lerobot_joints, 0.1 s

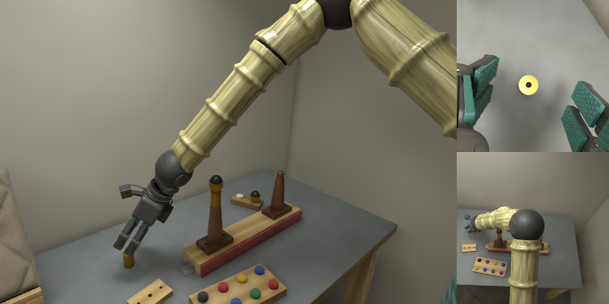R joints 130 3 29 103 -77 -10 -135, 805 71 97, 40 31 -86, 64 -77 2, 80. Torso joints 641. Camera 186 347 581, 66 -65 -36, -69 -72 3
{"j1.pos": 129.5, "j2.pos": 3.3, "j3.pos": 28.5, "j4.pos": 102.8, "j5.pos": -77.1, "j6.pos": -10.3, "j7.pos": -135.0, "grip.pos": 72, "t1.pos": 640.6}

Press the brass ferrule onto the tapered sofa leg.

{"j1.pos": 129.6, "j2.pos": 3.2, "j3.pos": 28.6, "j4.pos": 102.8, "j5.pos": -76.9, "j6.pos": -10.5, "j7.pos": -134.8, "grip.pos": 72, "t1.pos": 640.6}
